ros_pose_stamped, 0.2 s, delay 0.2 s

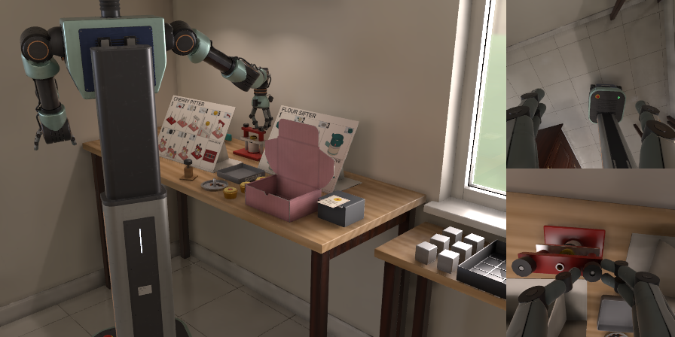R 410 -680 151, 0 0 -100, -87 -49 0, 29, tips 0 -23 145, 12 23 147, -12 23 147. L 472 211 159, 0 0 -100, 0 -100 0, 126, tips 0 75 145, 12 -74 147, -12 -74 147. Base. Camera -1878 270 796, 88 -35 -32, -37 -93 -1
right_pose: {position: {x: 0.4102, y: -0.6799, z: 0.1508}, orientation: {x: -0.863, y: 0.506, z: 0.001, w: 0.001}}
right_gripper: {position: 0.0289}
right_thumb: {thumb_x: 0.0000, thumb_y: -0.0231, thumb_z: 0.1449}
right_index: {index_x: 0.0115, index_y: 0.0228, index_z: 0.1468}
right_middle: {middle_x: -0.0115, middle_y: 0.0230, middle_z: 0.1466}
left_pose: {position: {x: 0.4720, y: 0.2111, z: 0.1587}, orientation: {x: -1.000, y: 0.000, z: 0.001, w: 0.001}}
left_gripper: {position: 0.1261}
left_thumb: {thumb_x: 0.0000, thumb_y: 0.0751, thumb_z: 0.1454}
left_index: {index_x: 0.0115, index_y: -0.0741, index_z: 0.1465}
left_middle: {middle_x: -0.0115, middle_y: -0.0741, middle_z: 0.1465}
base: {forward: 0.0000, left: 0.0000, turn_left: 0.000}

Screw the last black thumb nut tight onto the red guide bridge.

right_pose: {position: {x: 0.4081, y: -0.6792, z: 0.1503}, orientation: {x: -0.998, y: 0.058, z: 0.002, w: 0.001}}
right_gripper: {position: 0.0301}
right_thumb: {thumb_x: 0.0000, thumb_y: -0.0242, thumb_z: 0.1457}
right_index: {index_x: 0.0115, index_y: 0.0230, index_z: 0.1468}
right_middle: {middle_x: -0.0115, middle_y: 0.0236, middle_z: 0.1466}
left_pose: {position: {x: 0.4722, y: 0.2111, z: 0.1586}, orientation: {x: -1.000, y: 0.000, z: 0.001, w: 0.001}}
base: {forward: -0.0002, left: -0.0001, turn_left: 0.000}
